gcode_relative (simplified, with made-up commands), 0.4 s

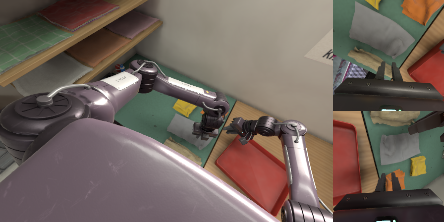R 532 -74 149, 3 45 -89, 6 89 46, 16. L 415 30 151, 2 1 -100, 44 -90 0, 18. Base. Head 35 59. Camera 112 38 837, 41 29 -86, 57 -82 0

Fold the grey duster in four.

T1 G91 G1 X8.3 Y1.0 Z0.4 A1.1 B-0.1 C3.5 S15.6
T2 G91 G1 X1.2 Y-27.1 Z0.9 A-0.6 B0.4 C8.2 S17.9
